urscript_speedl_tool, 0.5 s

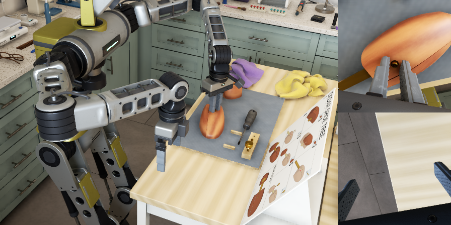R 30 716 895, 0 100 0, 35 0 94, 110. L 198 807 1281, 0 100 0, -78 0 -62, 16. Base. Camera 876, 2 55 84, 100 -4 0

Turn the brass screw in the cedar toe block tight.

speedl(in_tool([0.000, 0.000, 0.000, 0.00, 0.00, 0.00]), a=5) # right
rq_move(0) # right
speedl(in_tool([0.000, 0.000, 0.001, -0.01, 0.01, -2.18]), a=5) # left
rq_move(217) # left
set_base([0.000, 0.000, 0.000])
